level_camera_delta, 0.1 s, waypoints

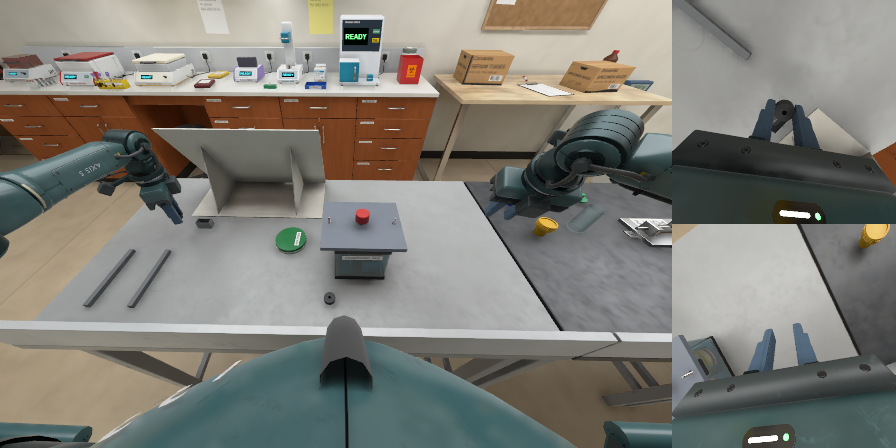R 344 317 348, 11 91 40, 96 0 -28, 26. L -445 432 457, -1 100 0, -43 -1 90, 25. Base. Camera 497, 0 71 70, 100 0 0

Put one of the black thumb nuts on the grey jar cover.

R499500501499499500500 L553470457499517499494 B500500500
